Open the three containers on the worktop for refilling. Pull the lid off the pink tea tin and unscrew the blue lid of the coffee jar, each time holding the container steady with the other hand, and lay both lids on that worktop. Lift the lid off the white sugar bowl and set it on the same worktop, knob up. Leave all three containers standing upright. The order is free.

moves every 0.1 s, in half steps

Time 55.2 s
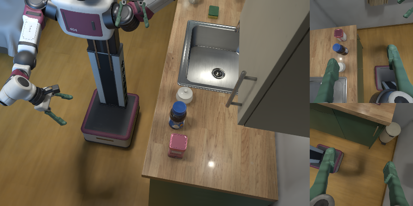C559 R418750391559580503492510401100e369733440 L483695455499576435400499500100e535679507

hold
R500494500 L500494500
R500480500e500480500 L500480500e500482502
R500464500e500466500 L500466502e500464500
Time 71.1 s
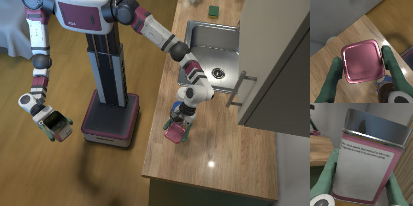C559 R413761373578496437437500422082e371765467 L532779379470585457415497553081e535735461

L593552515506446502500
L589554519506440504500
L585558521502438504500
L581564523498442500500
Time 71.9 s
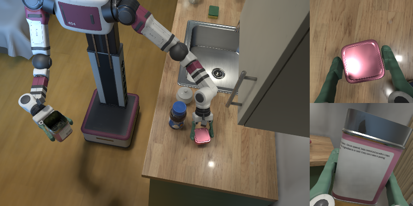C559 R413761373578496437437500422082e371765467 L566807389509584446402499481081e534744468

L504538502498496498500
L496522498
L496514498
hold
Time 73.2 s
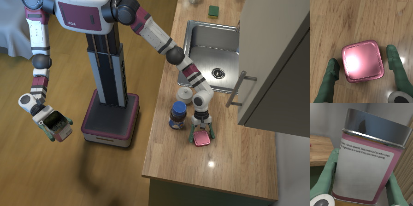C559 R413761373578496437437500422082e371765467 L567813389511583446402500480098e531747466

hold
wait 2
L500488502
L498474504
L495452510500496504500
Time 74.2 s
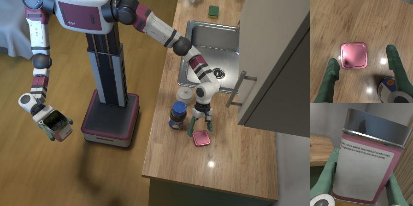C559 R413761373578496437437500422082e371765467 L560797391498587450410477463098e538739472

L422446492518492545500
L410444493518510537500
L402446495517522527500
L398448494515528519500
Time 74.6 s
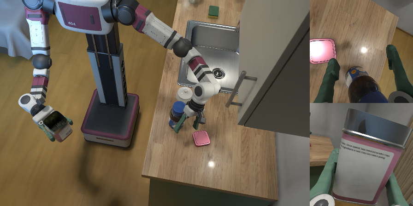C559 R413761373578496437437500422082e371765467 L541785389473589463415460466098e538735466

L398450494511532515500
L398452494509536513500
L396454494507538510500
L396456492504536508500
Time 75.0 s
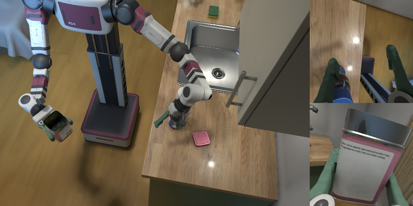C559 R413761373578496437437500422082e371765467 L518775387458588478412455486098e534734459

L398456494502536506500
L398454494500536504500
L398456494496534502500
L398458494494532502500
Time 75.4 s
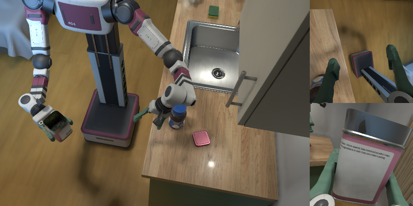C559 R413761373578496437437500422082e371765467 L496765386453587489412453510098e527735450

L400458496494532500500
L400456494490530497500
L400458494488528497500
L400458494486528497500
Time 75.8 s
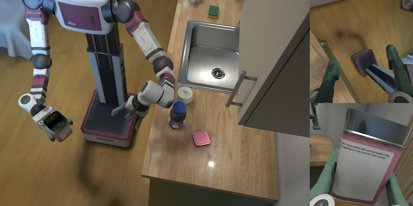C559 R413761373578496437437500422082e371765467 L474756384453588493416457533098e516736440

L400458494484526497500
L402458495480522495500
L402460495480518495500
R500498502 L400460492478514495500
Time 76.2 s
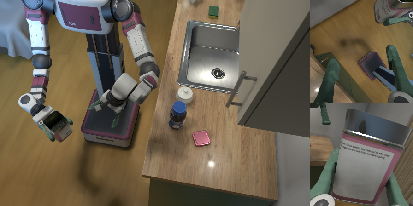C559 R413761373578496437437500422082e371765467 L452747382455588488421467552098e501736431

L400462492476512495500
L398462492476510497500
L398464490474506497500
L398468488474502497500
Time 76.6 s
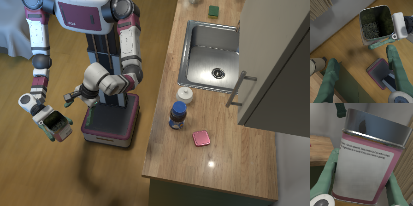C559 R413761373578496437437500422082e371765467 L429739380458587473423481561098e483734426

L400478488474500497500
L411506483480498497500
L427534478486498499500
L455548479
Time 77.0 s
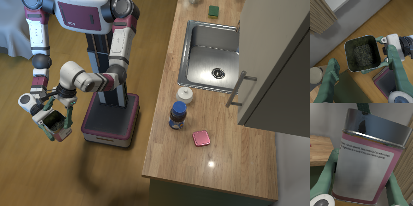C559 R413761373578496437437500422082e371765467 L410743376460583462422491563098e466736426

L479546485498500502460
L495532490498500502460
L498518496498500500460
L500508500500500500500
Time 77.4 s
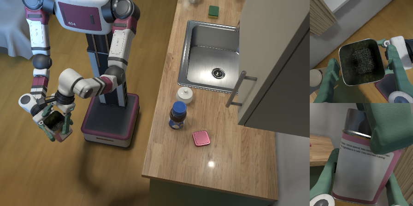C559 R413761373578496437437500422082e371765467 L409749374460583461422492563097e464740429

hold
L500500502500500500460
L500500500500500500460
L500500500500500500460
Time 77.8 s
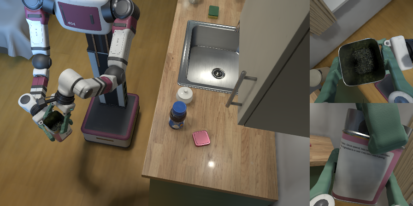C559 R413761373578496437437500422082e371765467 L409749374460583462422491563079e464740429

L502500500500500500490
L500498502500500500490
L500498502500500500490
hold
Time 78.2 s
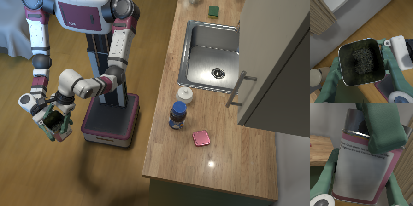C559 R413761373578496437437500422082e371765467 L409749374460583461422491563078e464740429

L500500500
hold
hold
hold
R500498502500500500516
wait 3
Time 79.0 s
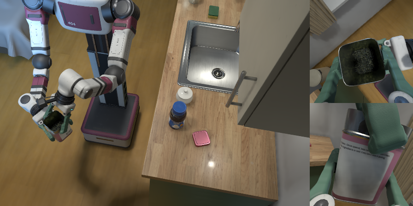C559 R413761373578496437437500422082e371765467 L409749374459583462423491563078e464740429

hold
hold
hold
hold
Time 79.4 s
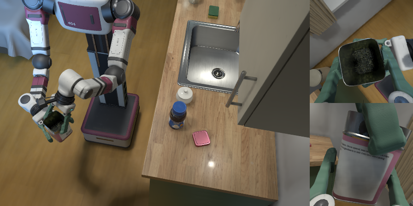C559 R413761373578496437437500422098e371765467 L409749374460583462422491563078e464740429

R498500502
R494500506 L500498502
R481500517
R464502530
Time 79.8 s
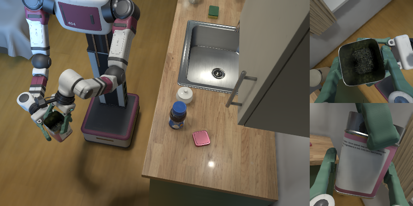C559 R410761375578496437437500422098e370766468 L409749374459583462423491563078e464740429

R452506541500500502500 L508500500498502498500
R443516551502502506500 L522504499496508496500
R462534540503504516500 L546512499494512494500
R499552512505506524500 L574520496491516489500
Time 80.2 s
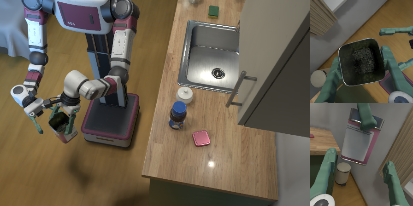C559 R400767384576504435435496424098e363772478 L415751373460583461427497568078e468742429

R524552493505506524500 L595526493492514492500
R527536489503502520500 L607530492498504498500
R516520493501502512500 L609530492500496500500
L603528494500490500500
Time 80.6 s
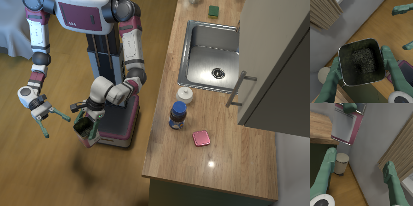C559 R405774382573515433434489425098e366772478 L439758372461583460428500570078e486746432

R498500504500500500500 L600526498500486498500
L600526498500484498500
L604528496500482500500
L606530496500478500500
